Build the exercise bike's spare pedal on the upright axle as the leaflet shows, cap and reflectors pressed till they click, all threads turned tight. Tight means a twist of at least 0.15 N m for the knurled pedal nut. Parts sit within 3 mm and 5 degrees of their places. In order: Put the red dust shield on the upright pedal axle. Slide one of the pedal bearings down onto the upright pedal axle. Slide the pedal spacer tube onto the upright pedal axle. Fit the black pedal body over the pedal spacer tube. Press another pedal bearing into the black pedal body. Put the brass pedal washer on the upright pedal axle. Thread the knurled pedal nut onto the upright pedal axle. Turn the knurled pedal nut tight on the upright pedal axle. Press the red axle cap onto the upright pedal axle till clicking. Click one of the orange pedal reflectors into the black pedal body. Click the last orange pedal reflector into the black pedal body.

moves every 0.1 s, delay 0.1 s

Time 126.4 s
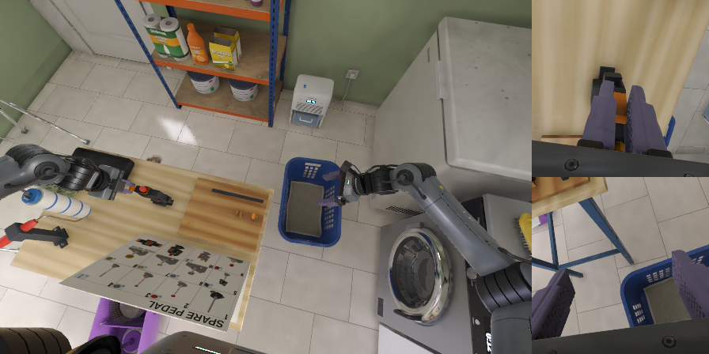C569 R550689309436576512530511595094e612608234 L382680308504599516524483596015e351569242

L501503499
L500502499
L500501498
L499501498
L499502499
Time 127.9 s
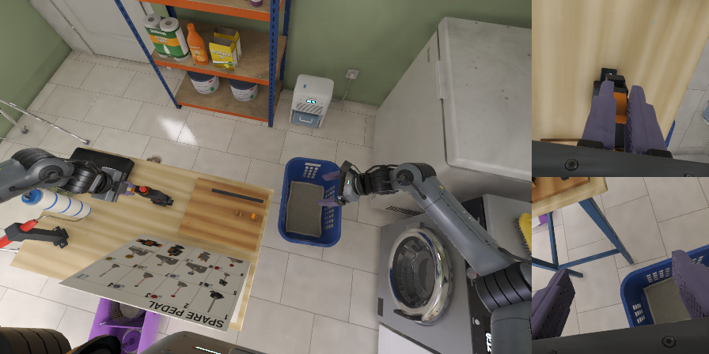C569 R550689309436576512530511595094e612608234 L382682307504599516523483596015e351569243

L501501503489500503500
L501503505489499503500
L501505503491499502500e510503525
L500508500e507501516
L500510500499500501500
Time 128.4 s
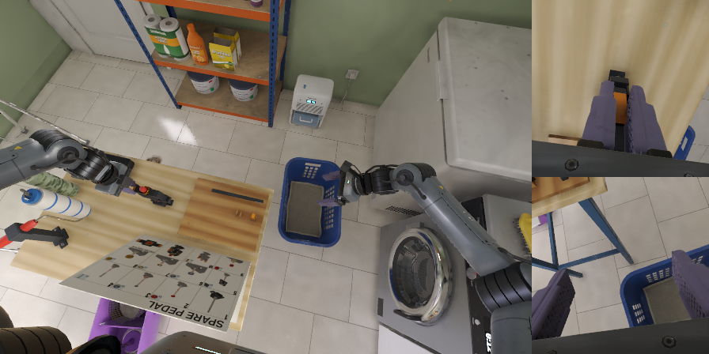C569 R550689309436576512530511595094e612608234 L382685309500600500523500597015e355571255

L500511498
L501510498
L501512497
L502514496
L502514495
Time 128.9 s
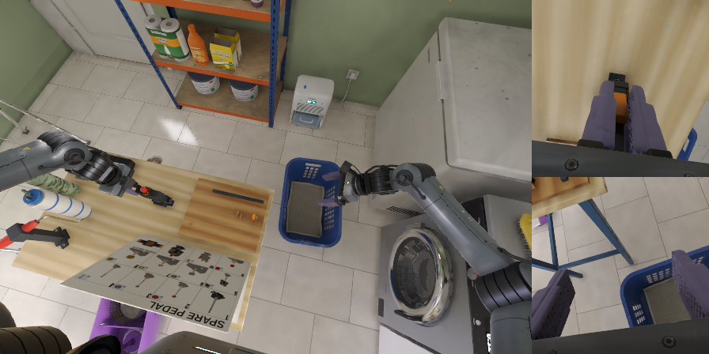C569 R551689312436576512530511595094e614608236 L384687311501600500523500597015e358572258

L502514495
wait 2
L502509496
L501504497
L501500498
L500497499
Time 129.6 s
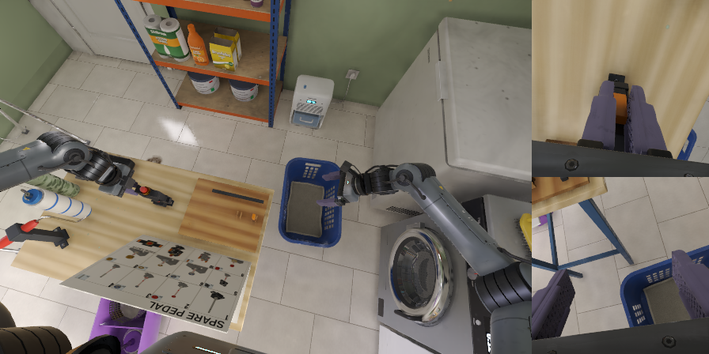C569 R550689309436576512530511595094e612608234 L382687309500600500523500597015e356572256

L500497500
hold
hold
L500497500500500499515
hold
hold
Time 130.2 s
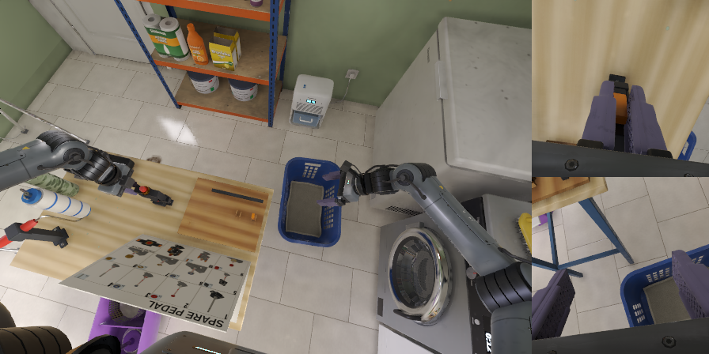C569 R550689309436576512530511595094e612608234 L382687309499600501523500597015e356572256

hold
L500498500
hold
hold
hold
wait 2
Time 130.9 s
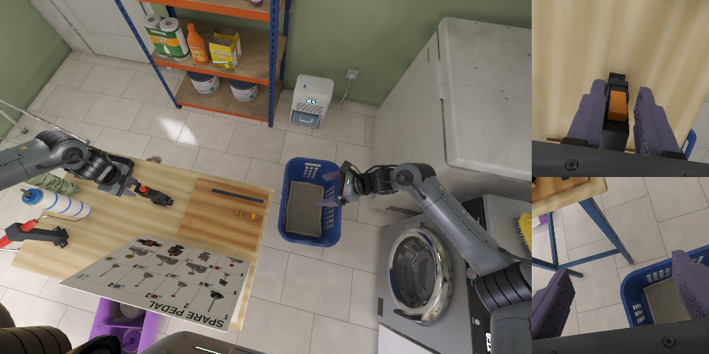C569 R550689309436576512530511595094e612608234 L382686309500600500523500597030e356572256

hold
L499501500
hold
L500500500
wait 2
L499488500
L499474500
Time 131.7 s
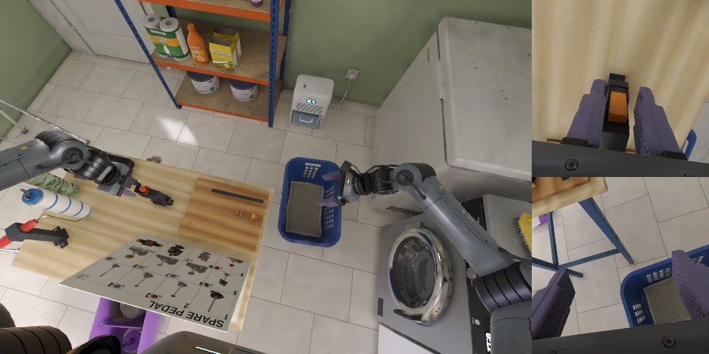C569 R550689309436576512530511595094e612608234 L382684309500600500523500597030e355571255

L505463500
L515459498
L531469495
L544484491
L551497489
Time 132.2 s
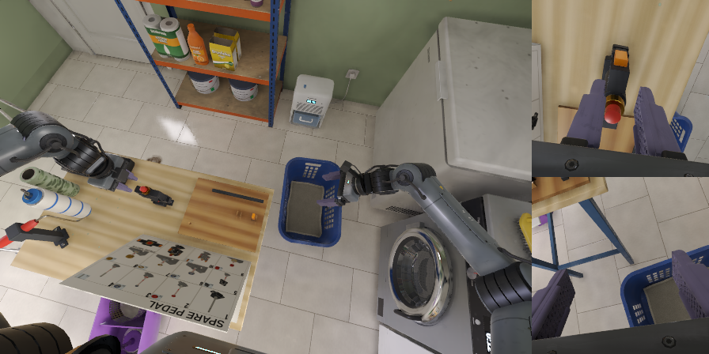C569 R550689309436576512530511595094e612608234 L394667306500600501523499597030e354569252

L552504489
L552507490e516503531
L551508490e519502533
L551508490e522504534
L551508489e527508535
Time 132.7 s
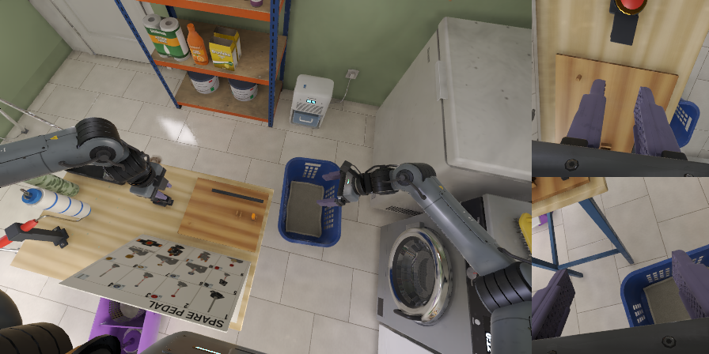C569 R550689309436576512530511595094e612608234 L423670301500600501523500597030e364571270

L551508489e531507536
L552507489
L551507490
L551508490499501499503
L551508490
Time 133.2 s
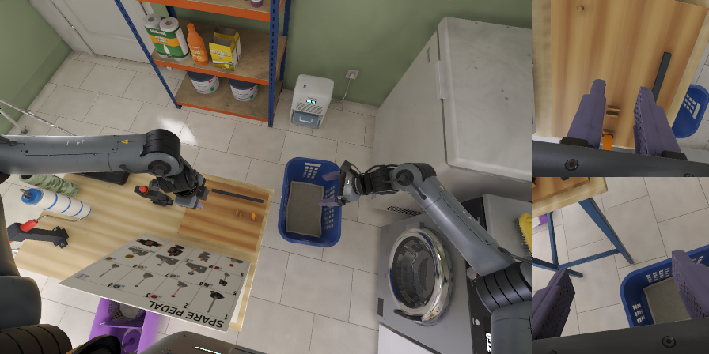C569 R550689309436576512530511595094e612608234 L452675295500600500523500597030e385576289

L551507490500500500500
L551507489e551511522
L551508489e554504520
L549512490e555501516
L546516491e550507510
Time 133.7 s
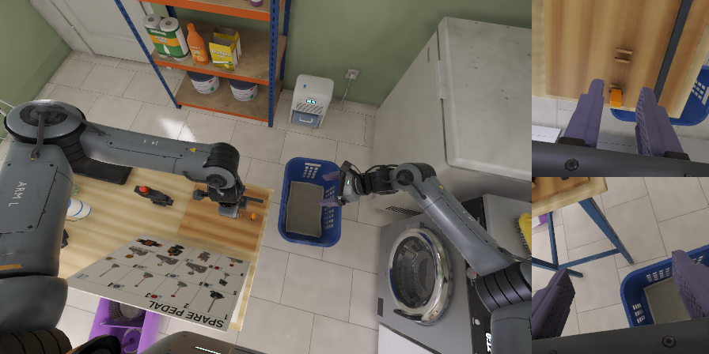C569 R550689309436576512530511595094e612608234 L480680289500600500523500597033e414581301

L533524493
L519530495
L507524498
L502516501
L500508501
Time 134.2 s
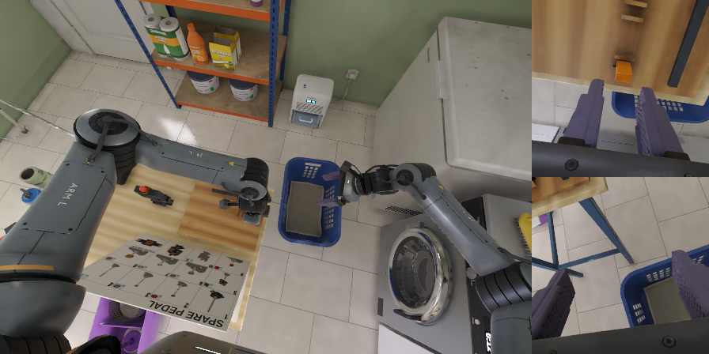C569 R550689309436576512530511595094e612608234 L490692287500600500523500597033e426589301

hold
hold
L500508500
L500516500
L500517499
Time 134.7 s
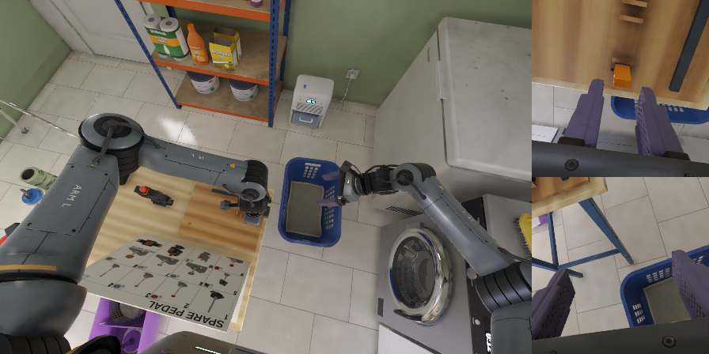C569 R550689309436576512530511595094e612608234 L490697287500600500523500597033e427592300

L500513500
L500507500
L500502500
hold
L500500500500499500474
hold
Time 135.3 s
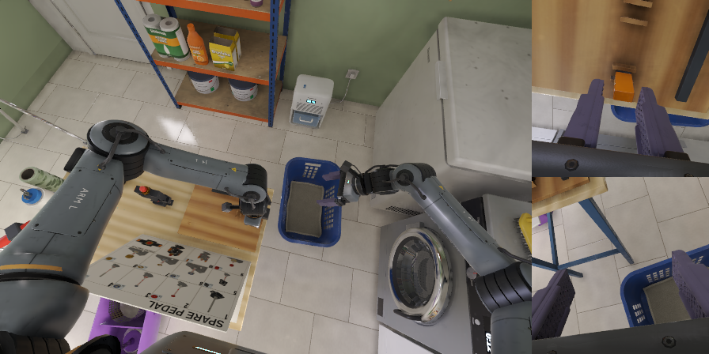C569 R550689309436576512530511595094e612608234 L490700287500600500523500597033e428594299

hold
hold
hold
hold
hold
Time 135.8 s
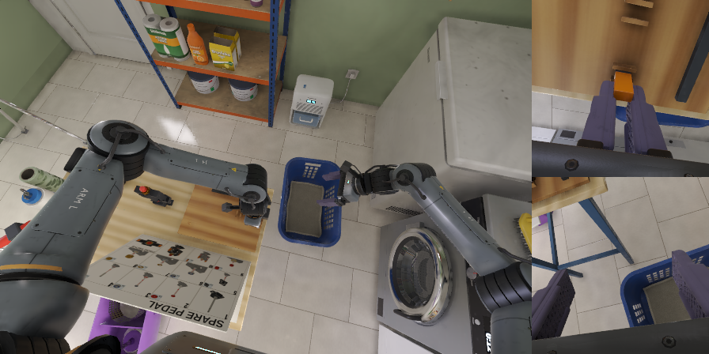C569 R550689309436576512530511595094e612608234 L491700287500600500523500597015e428594299

hold
L500489500
L497479501e495485505
L484477504501500500500
L469479506502500500500
L459484507502500499500
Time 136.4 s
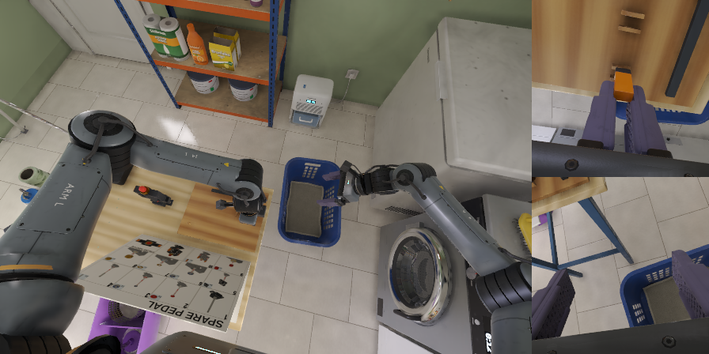C569 R550688309436576512530511595094e612608234 L484690288500600502523498597015e419587300

L454489508503500499500
L453492508503500500500e452485489
L453492508503500500500e452485485
L454492508503500499500e451486480
L453492507502500499500
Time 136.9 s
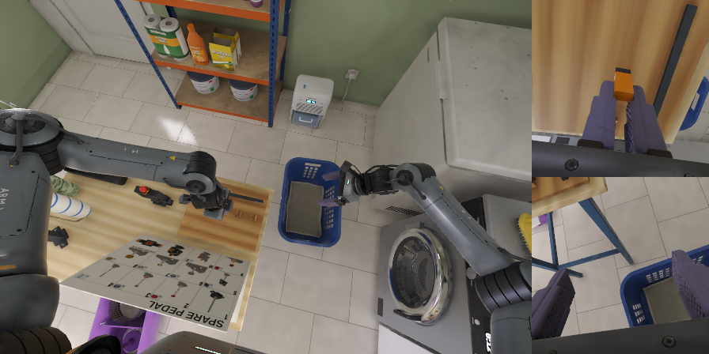C569 R551688311436576512530511595094e613608236 L459685294502600507523492597015e393579295

L453491508503500500500
L453491509503500500500
L454492508503500499500
L454492508503501499500
L454491508503500500500
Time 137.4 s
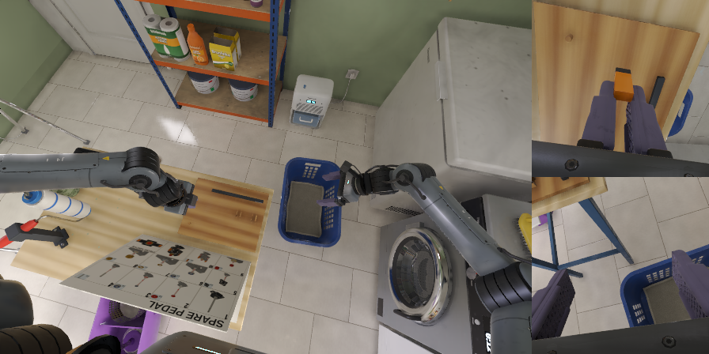C569 R551689311436576512530511595094e613608236 L433680299503599513523487596015e368573275

L455492508503500500500
L461494507503500499500
L468497506
L480503504501500500500
L491507502
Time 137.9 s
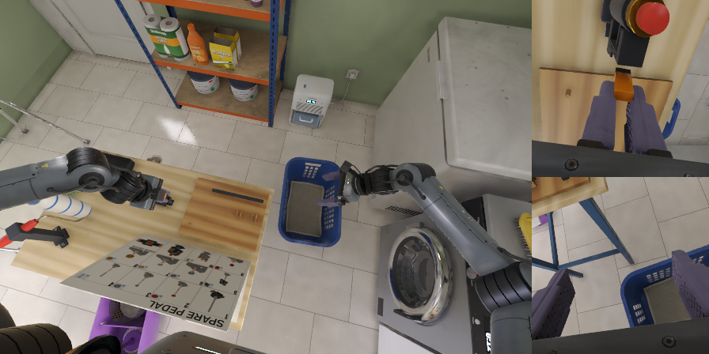C569 R551689311436576512530511595094e613607236 L414678302504599517523483596015e357570257

L497506500
L499502500
hold
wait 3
L501500500
hold
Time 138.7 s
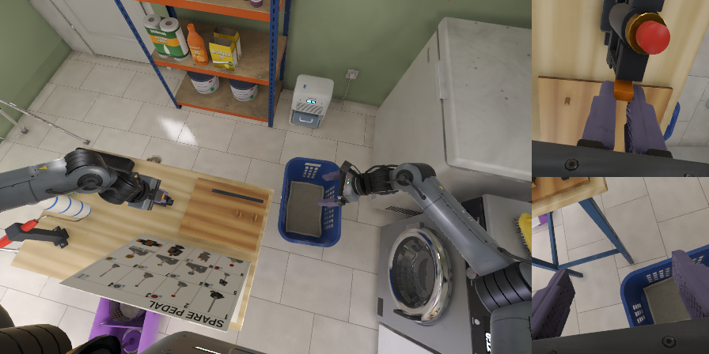C569 R551689311436576512530511595094e613608236 L413679302504598517523483596015e357571257

L501499500
hold
L500500500
hold
L499502500
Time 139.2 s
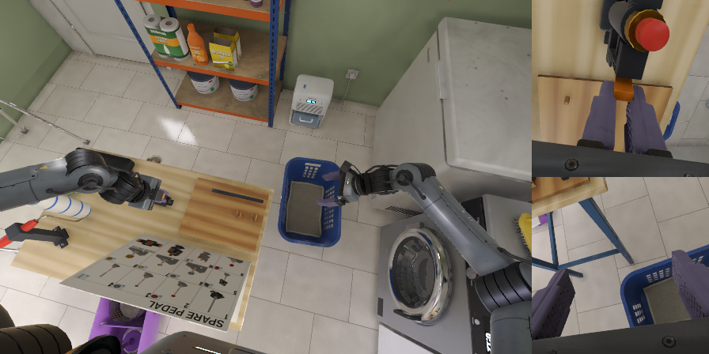C569 R551689311436576512530511595094e613608236 L413679303504598517523483596015e357571257

L498504500
L498504500
L499504500
L499503500
L499501498
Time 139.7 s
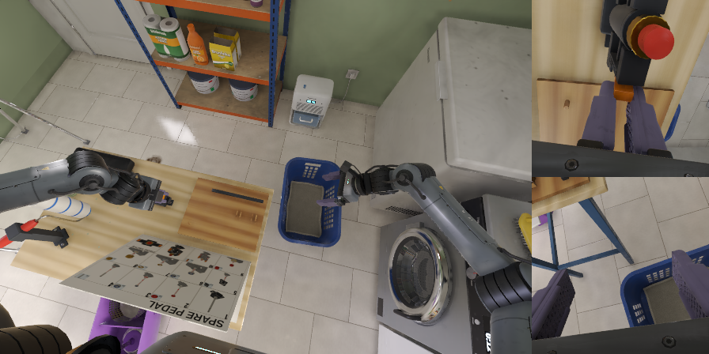C569 R551689311436576512530511595094e613608236 L413681303504598517523483596015e357571257

L499501498
hold
L500502500
L500503501
hold
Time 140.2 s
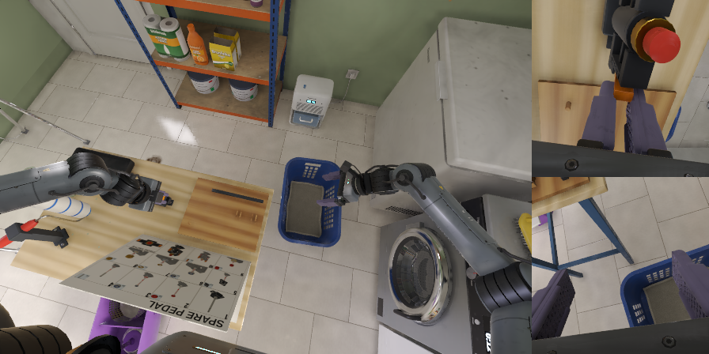C569 R551689311436576512530511595094e613608236 L412682302504599517523483596015e357571257

hold
hold
L501501502494500501500
L501501504489500503500e514499527
L501502505489500503500e516498528
L501505503491500502500
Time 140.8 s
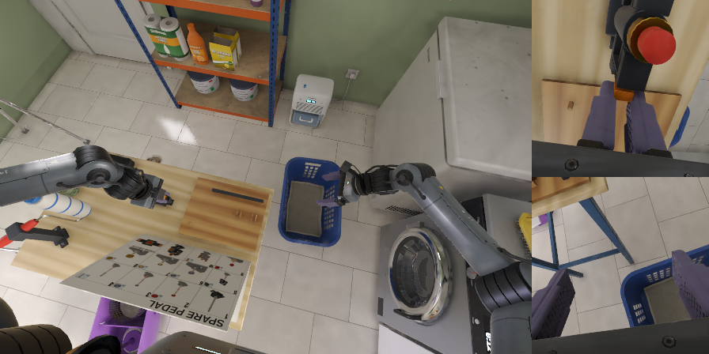C569 R550689310436576512530511595094e612608234 L411683302502600507523493597015e360571264

L500509499495500502500
L500510498
L500510498
L500510498
L500511498
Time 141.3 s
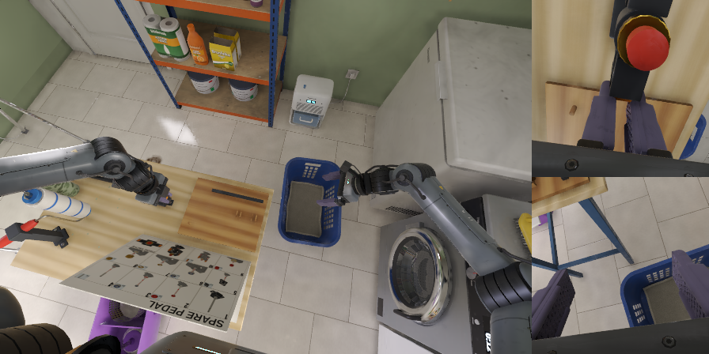C569 R551688311436576512530511595094e613607236 L413687303499600500524500597015e365572270

L501513497
L501513496
hold
hold
L500508497
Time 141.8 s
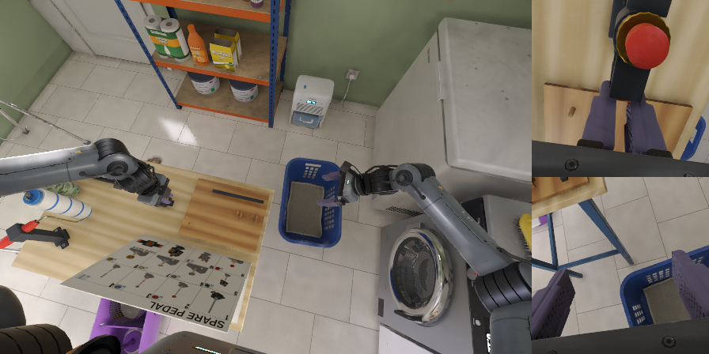C569 R551689311436576512530511595094e613608236 L413687303498600501523500597015e365573270

L500504498
L499500500
L499497501
L500497501
hold
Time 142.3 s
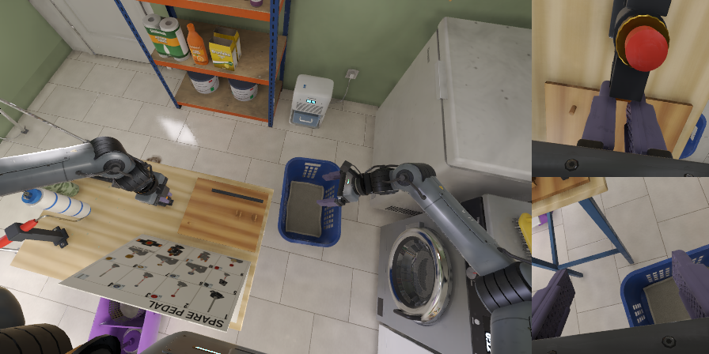C569 R550689309436576512530511595094e612608234 L411687302500600500524500597015e363573268

hold
L499498501500499500515
hold
hold
hold
hold
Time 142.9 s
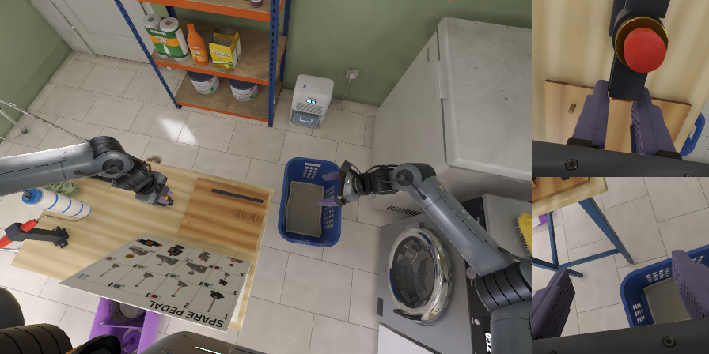C569 R551688311436576512530511595094e613607236 L413686304501600500523500597030e364572269

hold
hold
hold
L502489499
L502476500501501501509
L493466503503500501500
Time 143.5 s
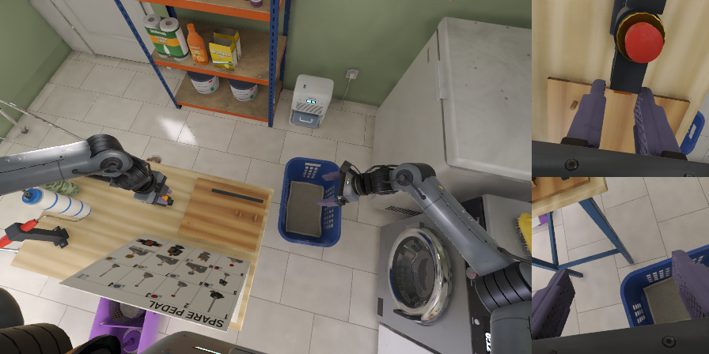C569 R551689311436576512530511595094e613608236 L413683304500600500523500597030e364572269

L483461506505500501525
L471464509507500502500
L463471512509500502528
L464477512509500502500
L469481510507500503504
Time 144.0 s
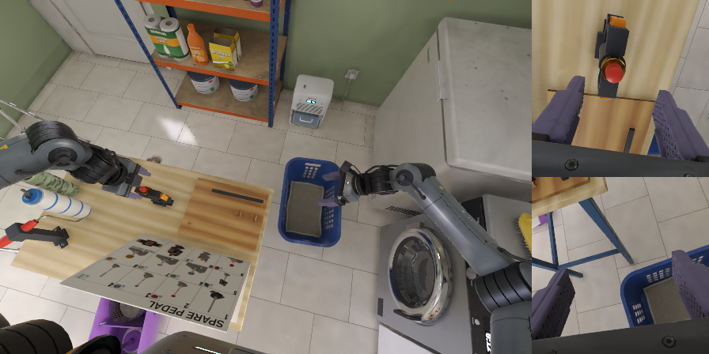C569 R551689311436576512530511595094e613608236 L397663309497599515523486596066e353567249

L478486508505500502500
L487491505504500501500
L494496502
hold
hold
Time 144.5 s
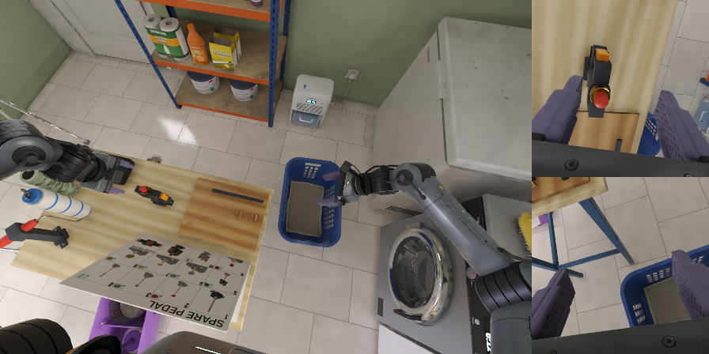C569 R551689311436576512530511595094e613608236 L391658311495598520524481595070e352567242

hold
hold
hold
hold
hold
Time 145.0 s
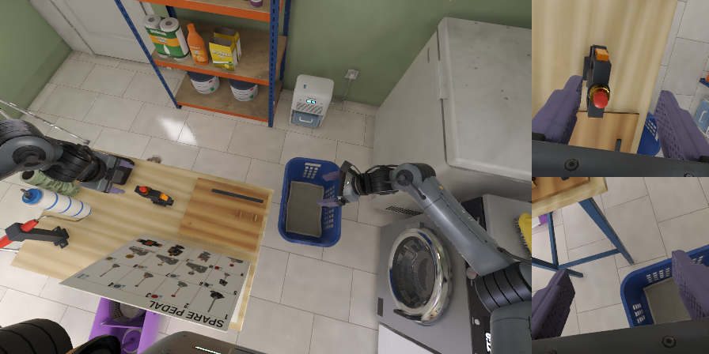C569 R551689311436576512530511595094e613608236 L391658311495598520524481595070e352567242

hold
hold
hold
hold
hold
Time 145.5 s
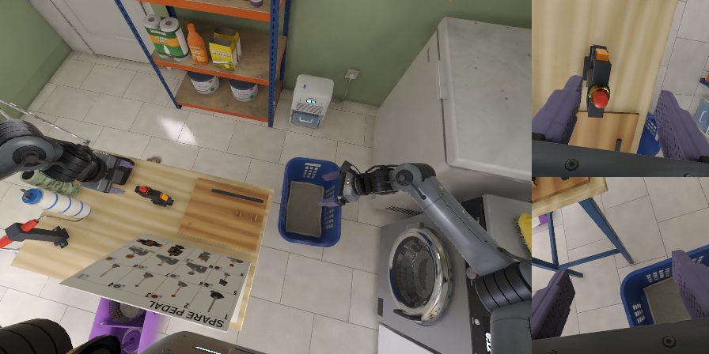C569 R551689311436576512530511595094e613608236 L391658311495598520524481595070e352567242

done
